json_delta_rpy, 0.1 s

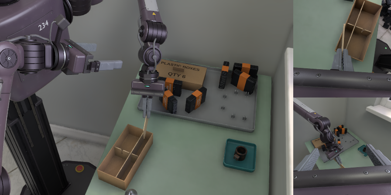R 327 65 478, 29 86 -42, 96 -26 13, 110. L 368 201 144, 26 -45 -85, -89 -45 -3, 2. Base. Camera 832 -454 1052, -40 57 -72, 82 58 0

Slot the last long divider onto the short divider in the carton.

{"left": {"position": {"x": -5.5, "y": -23.3, "z": -0.9}, "rotation": {"roll": -0.4, "pitch": 0.2, "yaw": -3.8}, "grip": 0.03}}
